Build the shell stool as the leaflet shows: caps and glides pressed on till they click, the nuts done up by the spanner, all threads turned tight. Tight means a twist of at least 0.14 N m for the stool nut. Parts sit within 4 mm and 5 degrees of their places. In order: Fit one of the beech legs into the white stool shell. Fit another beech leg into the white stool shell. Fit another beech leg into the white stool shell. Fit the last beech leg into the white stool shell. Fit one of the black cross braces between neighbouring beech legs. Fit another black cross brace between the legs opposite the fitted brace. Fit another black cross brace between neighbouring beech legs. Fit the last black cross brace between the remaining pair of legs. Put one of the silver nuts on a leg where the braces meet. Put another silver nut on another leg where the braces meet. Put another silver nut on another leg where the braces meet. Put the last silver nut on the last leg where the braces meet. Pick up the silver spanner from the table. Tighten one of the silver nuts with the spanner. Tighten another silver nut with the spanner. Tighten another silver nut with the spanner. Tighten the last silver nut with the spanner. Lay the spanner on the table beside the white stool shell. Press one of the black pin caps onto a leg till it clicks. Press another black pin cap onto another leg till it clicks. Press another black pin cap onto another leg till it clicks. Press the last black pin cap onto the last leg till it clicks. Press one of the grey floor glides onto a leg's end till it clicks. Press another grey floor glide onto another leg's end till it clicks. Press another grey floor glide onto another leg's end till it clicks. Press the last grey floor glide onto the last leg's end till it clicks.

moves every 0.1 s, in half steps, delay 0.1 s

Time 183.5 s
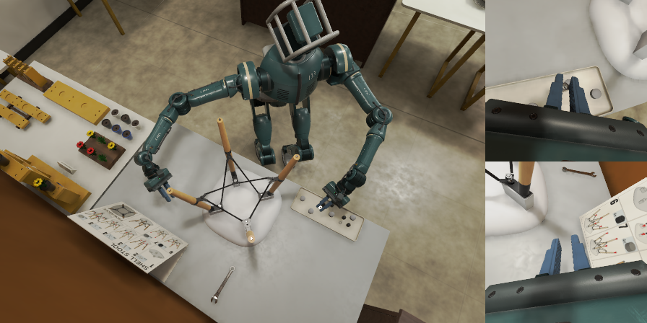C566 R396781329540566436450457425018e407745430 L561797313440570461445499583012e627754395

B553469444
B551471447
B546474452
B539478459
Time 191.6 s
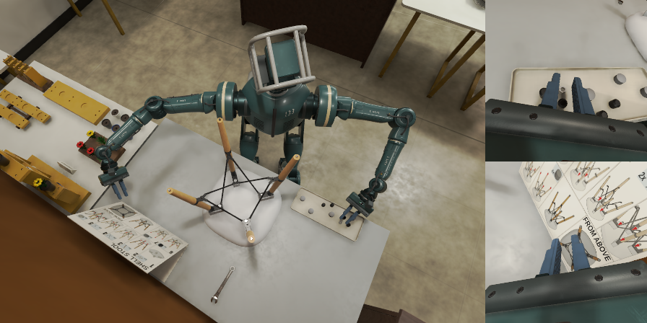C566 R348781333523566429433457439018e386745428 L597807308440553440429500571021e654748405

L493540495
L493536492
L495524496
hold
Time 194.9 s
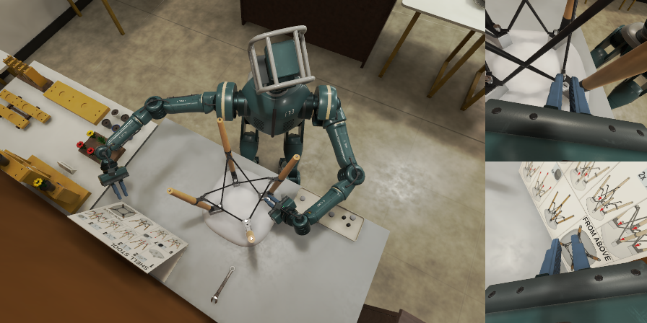C566 R348781333523566429433457439018e386745428 L509785331444554563574499567012e596761346

hold
hold
L493506508
L485512518498500501500
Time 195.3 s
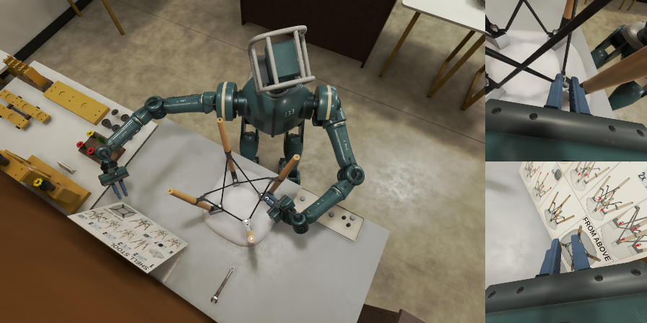C566 R348781333523566429433457439018e386745428 L508785332443553563574499568012e596762347

L479518524499498503500
L477518525499498503500
L481518520
L486514515
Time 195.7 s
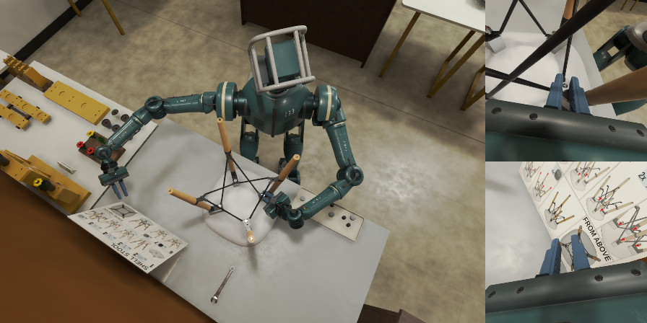C566 R348781333523566429433457439018e386745428 L504789337442553562573500568012e596765347

L493514508
L498514504
L499512498
L499508498
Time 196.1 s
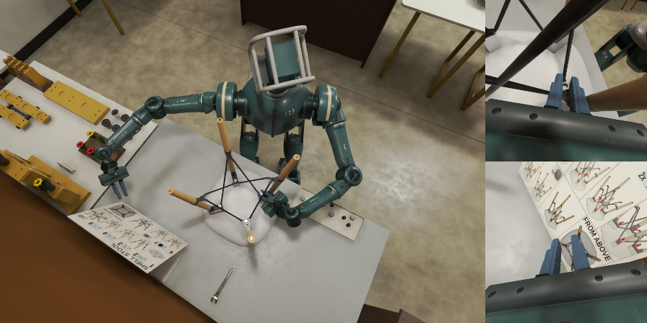C566 R348781333523566429433457439018e386745428 L503792338442553562573500568012e595766348

hold
hold
hold
L500500500500500500510
L500500500500500500506
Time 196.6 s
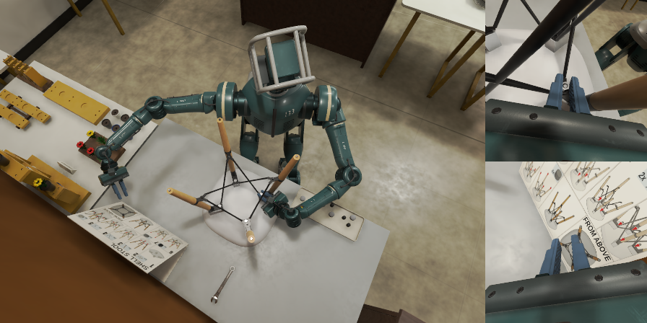C566 R348781333523566429433457439018e386745428 L503793338442553562573500568014e595766348

hold
hold
hold
hold
R515474503492494491500 L511486487
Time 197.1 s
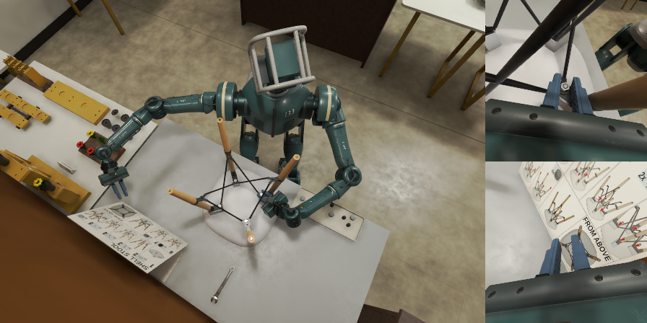C566 R348781333523566429433457439018e386745428 L503793338442553562573500568018e595766348

R531442505484486479500 L525470472
R543414510476480470500 L536454458500496500500
R550398515472476463500 L543450450501492502500
R553386520470472460500 L541452442504484502500
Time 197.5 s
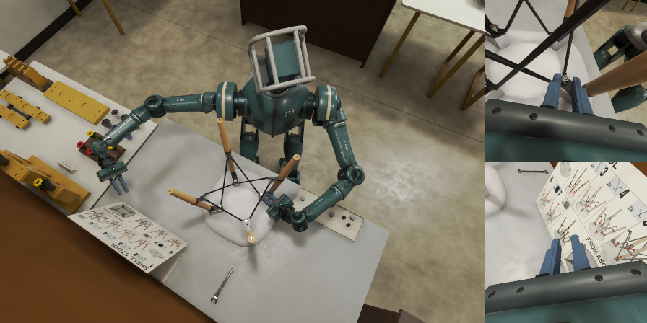C566 R357764335545547424433461437018e386743429 L510784330440553560571501570018e598762347

R552382523468472461500 L533456442506476503500
R551380528467472459500 L527464450506476503500e525480504
R548380532467470459500 L520474463506482503500
R543380535465468460500 L513486479503490501500
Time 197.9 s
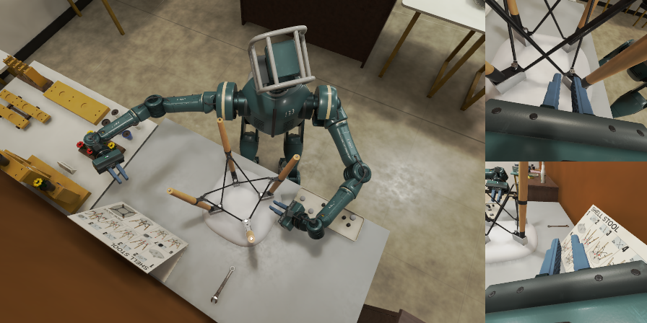C566 R368738341570510429436465432018e386743428 L516776319430548552559499581018e603758347

R538380538467468459500 L504496491500496500500
R533380546467468459500
R527380551467466459500 L498500501
R522384554466464462500
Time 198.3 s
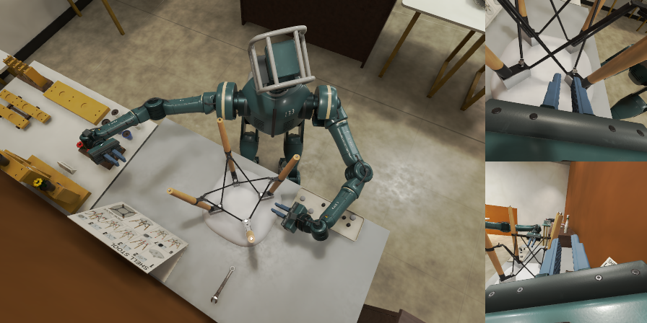C566 R376708352583466455445465424018e386745425 L517775318429548551557499582018e603757348

R515388558466462462500
R509394564467460463500e502502476
R501402566466460464500
R496412569465458467500
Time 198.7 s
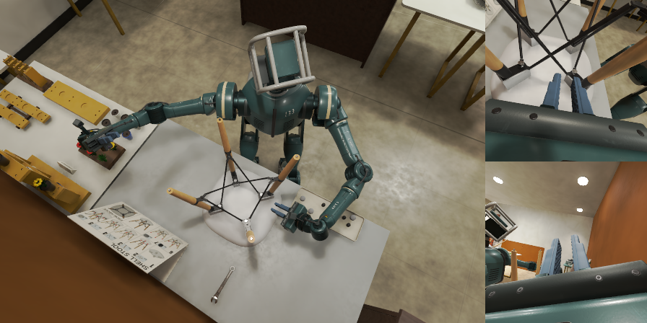C566 R378687365579440487456459420018e387746419 L517775318429548551558499582018e603757348

R488422571466456469500
R482430573465454472500
R475438572463454475500
R469446571464454477500
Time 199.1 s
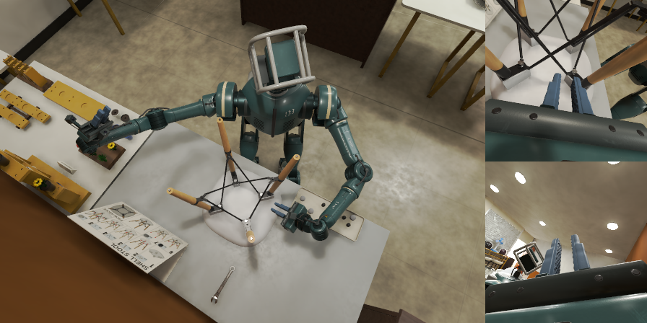C566 R374671381562428530474445421018e389746410 L517775318429548551558499582018e603757348

R466452570464454477500
R464460569463454480500
R461464564463454480500e513482463
R456468560463452480500
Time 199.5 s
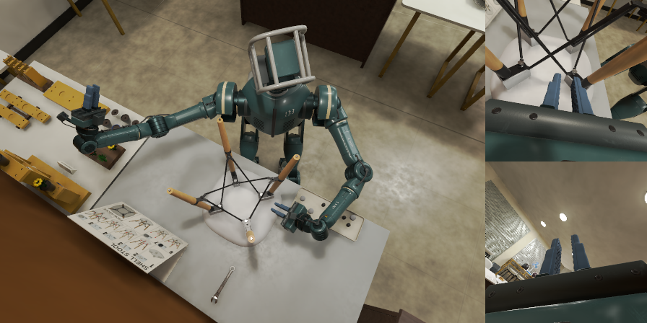C566 R366662396533434567491427433018e392743400 L517775318429548551558498582018e603757348

R454472556462452482500
R453476550463452484500
R452478546465452483500
R451482540463452484500
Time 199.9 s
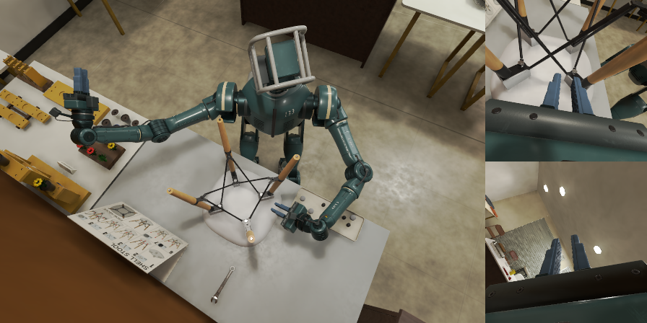C566 R356656408496455589501411455018e396737391 L517775318429548551558499582018e603757348

R453484534463452484500
R453484527463452484500
R456484523463450484500
R457486518464450486500e529442483
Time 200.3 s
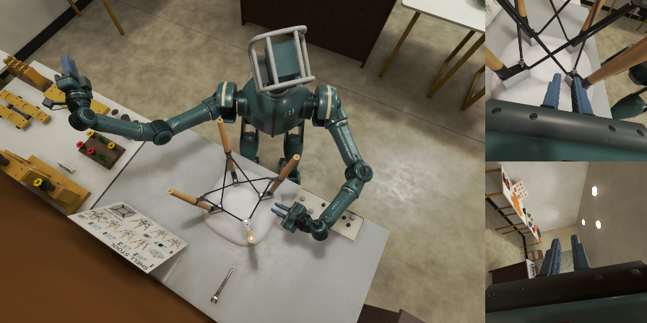C566 R346653415459484590502401483018e403725384 L517775318429548551558499582018e603757348

R460486514464450486500e528438493
R463486508464450486500
R468486505465450488500
R472486500465450488500
